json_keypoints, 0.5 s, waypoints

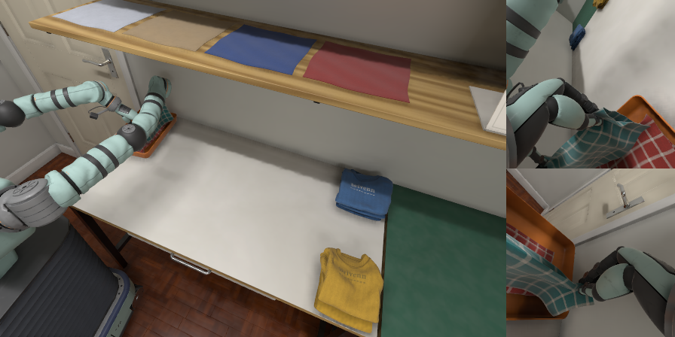R 781 -220 928, 31 -4 -95, 51 85 13, 0, tips 12 33 105, 18 41 105, 4 39 105. L 597 -210 927, 14 -9 -99, -6 99 -10, 0, tips 12 -33 105, 18 -42 105, 3 -39 106. Base. Camera -149 -835 1641, 67 11 -74, 21 -98 5
{"right": {"points": [744.0, -214.6, 1042.1, 776.0, -228.1, 926.8, 786.2, -211.1, 929.4], "thumb": [11.9, 32.6, 104.7], "index": [18.3, 41.4, 105.3], "middle": [3.5, 39.4, 105.1]}, "left": {"points": [579.9, -198.8, 1045.4, 596.4, -200.0, 926.2, 597.5, -219.9, 928.2], "thumb": [12.0, -33.1, 105.3], "index": [17.9, -42.1, 105.5], "middle": [3.1, -39.0, 105.6]}, "base": [0.0, 0.0, 0.000]}

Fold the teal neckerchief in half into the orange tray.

{"right": {"points": [745.0, -215.1, 1036.5, 776.0, -228.2, 920.9, 786.2, -210.9, 923.4], "thumb": [18.9, 73.0, 78.6], "index": [13.8, 13.8, 88.4], "middle": [4.5, 25.5, 96.1]}, "left": {"points": [580.5, -198.9, 1039.5, 596.5, -200.0, 920.2, 597.5, -219.9, 922.2], "thumb": [19.0, -75.3, 77.7], "index": [14.8, -15.4, 88.5], "middle": [5.3, -24.4, 96.2]}, "base": [0.1, 0.1, 0.000]}
